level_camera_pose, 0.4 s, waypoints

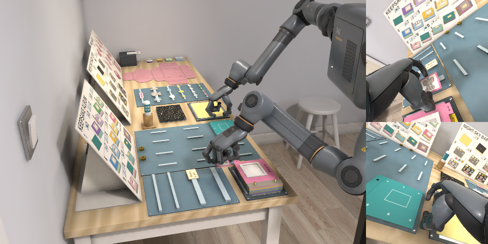R 135 628 1403, 4 98 -20, -100 3 -4, 16, tips 17 24 107, 26 69 109, 6 44 74, -13 40 66. L 106 604 981, 0 100 0, 95 0 32, 25, tips 17 -18 108, 27 -75 109, 6 -44 69, -13 -41 62. Base. Camera 649, -1 42 91, 100 3 0
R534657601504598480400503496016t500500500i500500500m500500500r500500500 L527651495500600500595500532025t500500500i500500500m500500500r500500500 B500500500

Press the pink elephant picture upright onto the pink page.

R534657600502598481400502496016t500500501m500500499 L547652491500600500595500532010t501491498i499509497m500500497r500499497
